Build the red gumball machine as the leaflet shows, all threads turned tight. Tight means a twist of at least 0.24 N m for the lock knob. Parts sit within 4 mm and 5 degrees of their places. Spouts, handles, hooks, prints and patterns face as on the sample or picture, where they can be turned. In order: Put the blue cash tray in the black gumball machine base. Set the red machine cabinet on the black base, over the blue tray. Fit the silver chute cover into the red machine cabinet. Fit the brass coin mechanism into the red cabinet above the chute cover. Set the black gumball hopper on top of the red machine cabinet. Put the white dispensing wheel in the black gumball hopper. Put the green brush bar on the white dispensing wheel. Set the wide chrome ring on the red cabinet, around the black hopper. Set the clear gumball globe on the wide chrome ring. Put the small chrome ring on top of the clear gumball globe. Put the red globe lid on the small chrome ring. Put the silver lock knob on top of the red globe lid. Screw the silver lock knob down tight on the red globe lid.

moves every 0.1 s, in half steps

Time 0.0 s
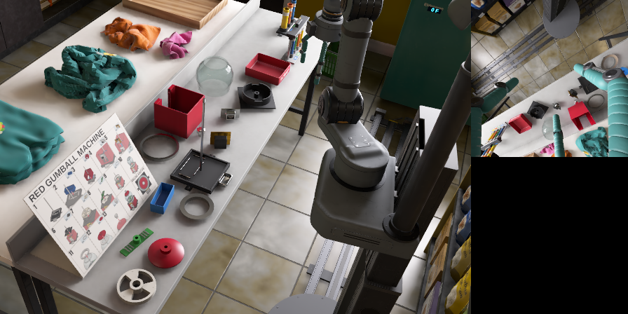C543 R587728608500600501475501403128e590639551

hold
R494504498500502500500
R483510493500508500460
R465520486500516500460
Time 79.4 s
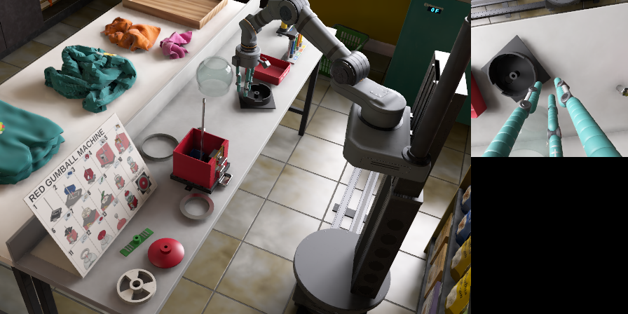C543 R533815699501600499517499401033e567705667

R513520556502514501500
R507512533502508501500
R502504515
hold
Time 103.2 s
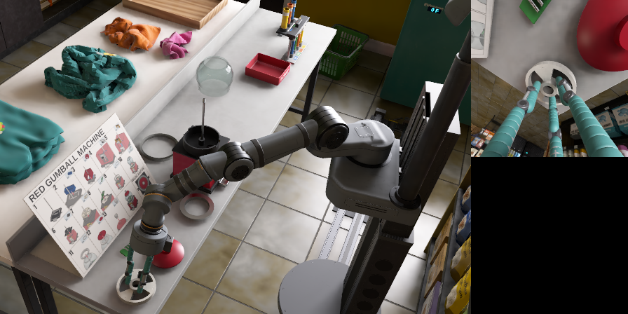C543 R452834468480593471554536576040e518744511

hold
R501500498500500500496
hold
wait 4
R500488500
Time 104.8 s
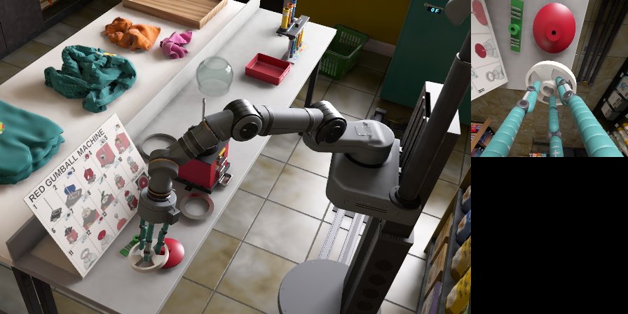C543 R462803478487597479593520531039e521708516

R538410569505566474500
R536416577505566476500
R535420581507568477500
R533424587508568479500
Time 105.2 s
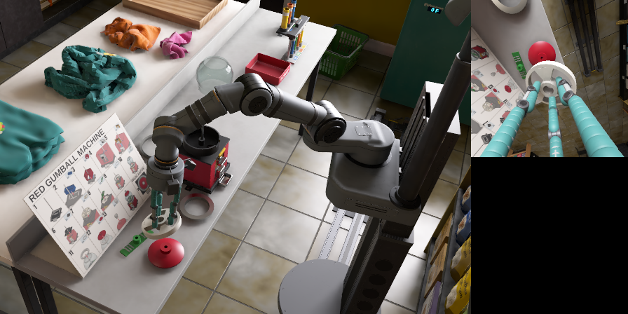C543 R469785493494599486599503484039e526693523

R533428589510568480500
R534432593511568482500
R531436594513568483500
R530440598513568485500
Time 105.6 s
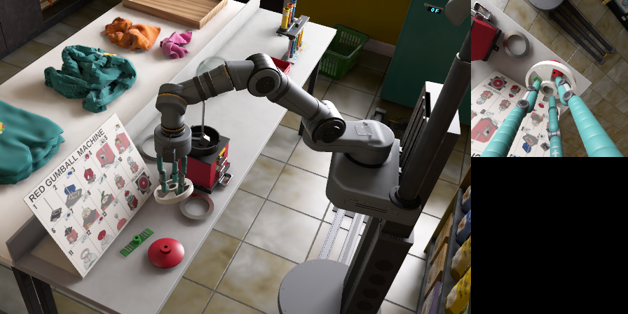C543 R476770513501600494579495438039e531683532

R530442600515568485500
R528444604516568488500
R527446603518568488500
R527450603517568490500
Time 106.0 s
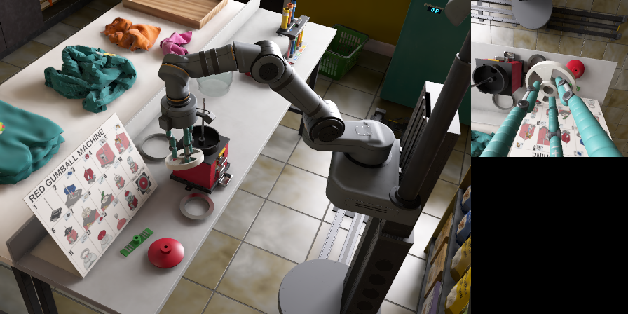C543 R482758534509600502539499408039e534679540

R528452606519568491500
R527452608521568493500
R525454607523568494500
R525456609522568496500
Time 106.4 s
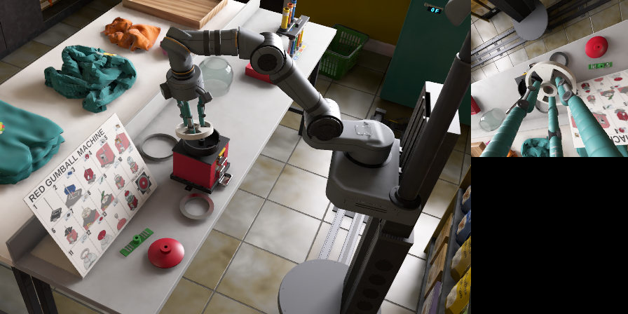C543 R487747557516598510491511401039e534678549

R523460609524566496500
R522466612525566499500
R518476611525564499500
R513490601525558501500
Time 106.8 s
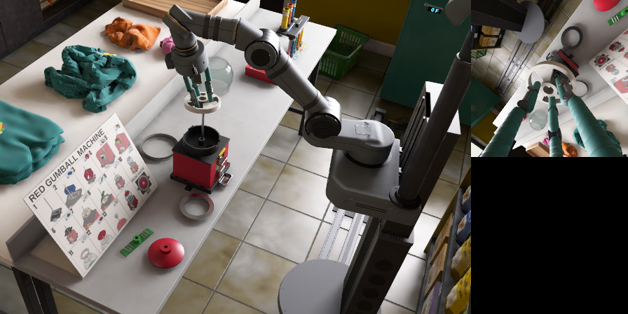C543 R492740580523596517447527420039e532682559

R505508585523548500500
R498534558518536501500
R493560531512526501500
R494586513508514500500
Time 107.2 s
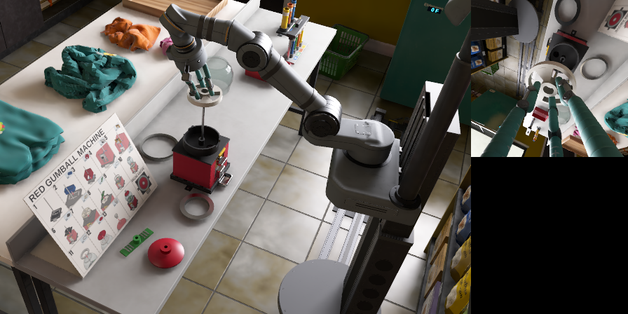C543 R492747594529593522426536443039e528688564

R497606503e498506477
R497618497e496512476
R497620495e492522485
R499610498e490526491
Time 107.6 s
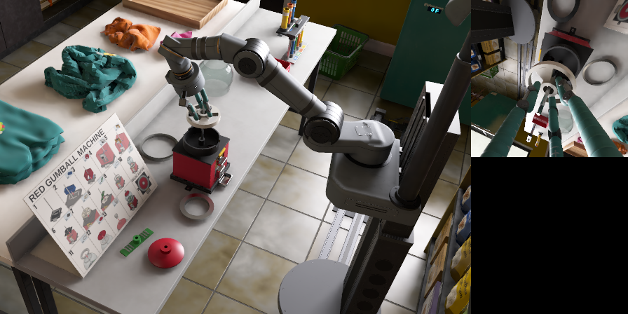C543 R492771594530593523425537445039e526692561

R498592499e489528495
R499564498
R499538498
R499516498
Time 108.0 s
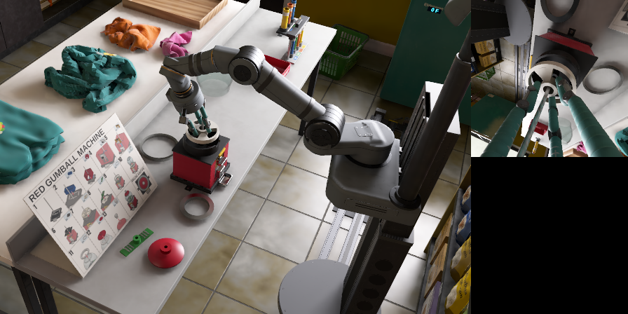C543 R492786594529593523425537445039e523697561

hold
R500500500
hold
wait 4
R500500500499500502500
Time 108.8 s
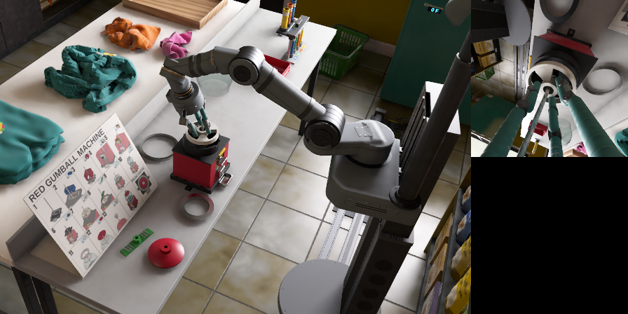C543 R492786594528593523425536445039e523697561

R500502500
R500506500
R501510498
R501510498
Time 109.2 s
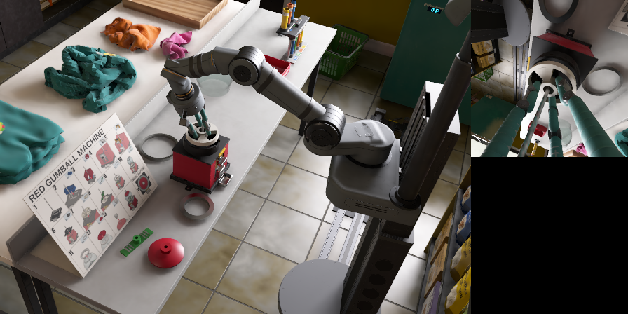C543 R492788594528593522425536445039e524697561

R500510500
R500510500
R500510500
R500510500
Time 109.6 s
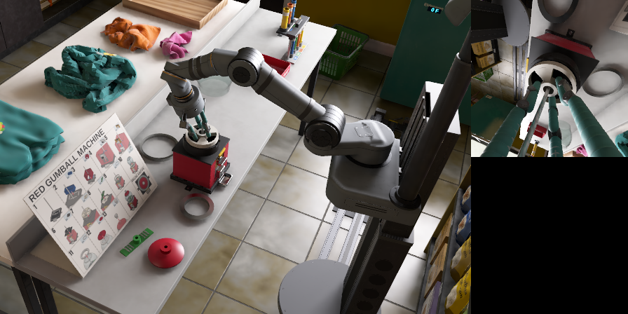C543 R492790594528593522425536445039e523698561

R500510500
R500510500
R500510500
R500510500
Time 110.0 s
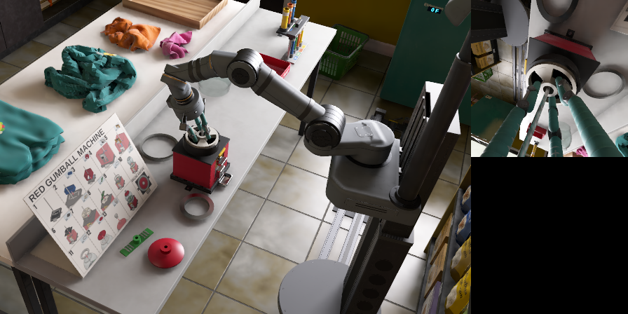C543 R492792594528593522425535445039e523699561

R500510500
R500510500
R500510500
R500510500
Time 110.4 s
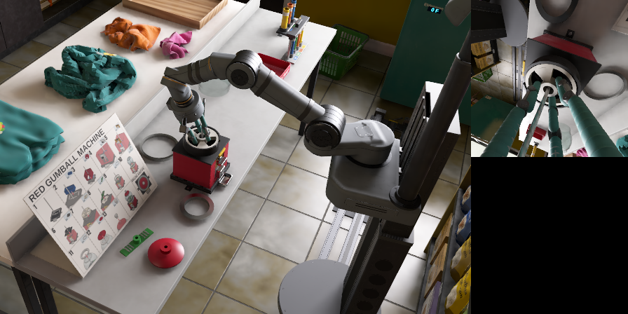C543 R492794594528593522425536445039e522700561

R500510500
R500510500
R500510500
R500510500
